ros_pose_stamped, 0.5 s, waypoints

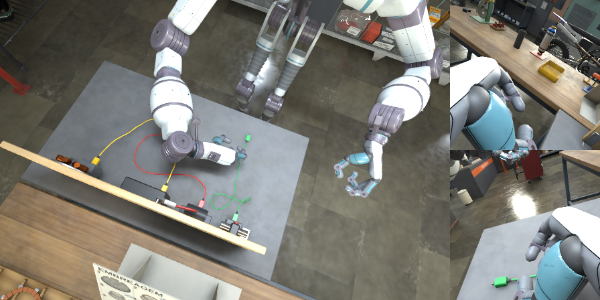R 590 48 79, -73 14 -67, 17 98 1, 14, tips 24 34 133, 26 82 135, 9 54 92. L 575 425 188, 68 -46 -57, -57 -82 0, 12, tips 24 -36 134, 26 -81 135, 8 -54 93. Camera 933 110 935, -33 -9 -94, -48 87 8
right_pose: {position: {x: 0.5903, y: 0.0476, z: 0.0789}, orientation: {x: -0.078, y: -0.910, z: -0.040, w: 0.405}}
right_gripper: {position: 0.0139}
right_thumb: {thumb_x: 0.0238, thumb_y: 0.0341, thumb_z: 0.1330}
right_index: {index_x: 0.0258, index_y: 0.0824, index_z: 0.1351}
right_middle: {middle_x: 0.0087, middle_y: 0.0545, middle_z: 0.0925}
left_pose: {position: {x: 0.5748, y: 0.4246, z: 0.1884}, orientation: {x: 0.847, y: -0.264, z: 0.442, w: 0.135}}
left_gripper: {position: 0.0117}
left_thumb: {thumb_x: 0.0241, thumb_y: -0.0355, thumb_z: 0.1338}
left_index: {index_x: 0.0261, index_y: -0.0811, index_z: 0.1352}
left_middle: {middle_x: 0.0081, middle_y: -0.0541, middle_z: 0.0934}

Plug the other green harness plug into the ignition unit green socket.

right_pose: {position: {x: 0.5532, y: 0.0799, z: 0.0458}, orientation: {x: 0.030, y: -0.928, z: 0.009, w: 0.370}}
right_gripper: {position: 0.0140}
right_thumb: {thumb_x: 0.0239, thumb_y: 0.0340, thumb_z: 0.1330}
right_index: {index_x: 0.0258, index_y: 0.0824, index_z: 0.1350}
right_middle: {middle_x: 0.0087, middle_y: 0.0545, middle_z: 0.0926}
left_pose: {position: {x: 0.5743, y: 0.4246, z: 0.1887}, orientation: {x: 0.846, y: -0.265, z: 0.442, w: 0.136}}
left_thumb: {thumb_x: 0.0240, thumb_y: -0.0356, thumb_z: 0.1338}
left_middle: {middle_x: 0.0081, middle_y: -0.0539, middle_z: 0.0942}
